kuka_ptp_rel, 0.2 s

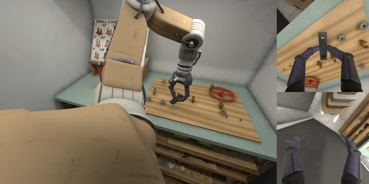R joints 161 17 -127 96 -77 61 65, 346 -216 298, 0 0 -100, 0 100 0, 126, tips 0 -74 146, 0 74 147. L joints -15 126 3 105 -62 28 59, 319 521 94, 0 0 -100, -50 87 0, 16, tips 0 17 145, 0 -15 145. Torso joints 394. Base. Head 80 36. Camera 46 88 478, 14 79 -59, 99 -17 0

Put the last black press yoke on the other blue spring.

L: GRIP(1.6)
SET_base({forward 1.5, left -10.7, turn_left 6.16})
